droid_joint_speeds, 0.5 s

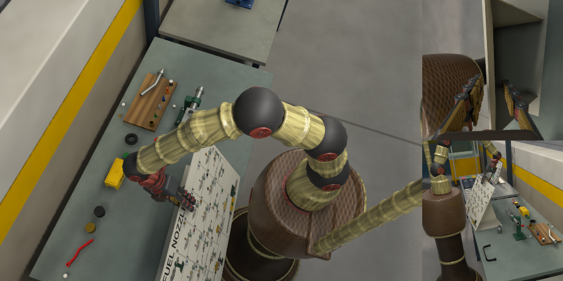R joints -16 23 24 95 8 68 -81, 437 153 340, -52 -1 -85, 85 2 -52, 36. Torso joints 424. Base. Camera 374 526 1556, 2 -46 -89, -97 -23 9

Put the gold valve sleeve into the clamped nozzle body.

[0.02, -0.01, -0.08, -0.08, -0.02, 0.17, 0.01, 0.73, 0.000, 0.000, 0.000, 0.000]
